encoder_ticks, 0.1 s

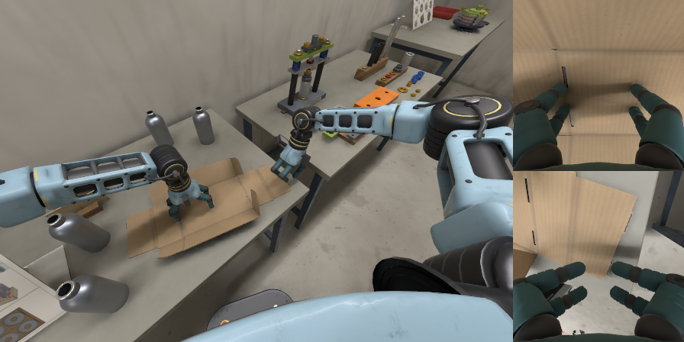R joints 92 50 -115 87 -68 67 -86, 466 -229 33, -18 26 -95, 39 -87 -31, 29, tips 19 -22 109, 19 23 109, -19 22 109, -19 -23 109. L joints 88 29 -110 95 -94 69 -14, 455 94 16, 0 0 -100, 15 -99 0, 86, tips 19 51 131, 19 -52 131, -19 -52 131, -19 55 131. Torso joints 660. Base. Camera 121 -22 573, 59 -17 -79, -28 -96 0
3090,2618,743,3042,1276,2813,1067,29,19,-22,109,19,23,109,-19,22,109,-19,-23,109,3044,2375,793,3131,973,2833,1891,86,19,51,131,19,-52,131,-19,-52,131,-19,55,131,660,0,0,2048

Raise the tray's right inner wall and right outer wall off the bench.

3055,2584,733,2978,1293,2807,948,28,19,-21,109,19,22,110,-19,22,109,-19,-22,109,3030,2360,783,3111,968,2828,1886,85,18,50,132,19,-50,131,-19,-49,132,-19,57,130,658,0,0,2048
